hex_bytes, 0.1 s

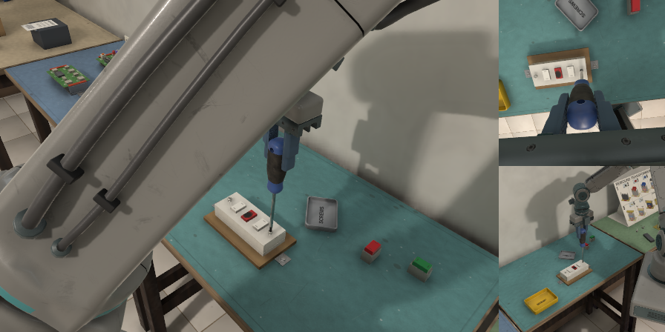R 55 370 509, 0 100 1, 63 0 -78, 31. Base. Camera 589, 1 61 79, 100 -2 0

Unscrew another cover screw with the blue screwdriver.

8008008007FB7FE7F3CD5800800800
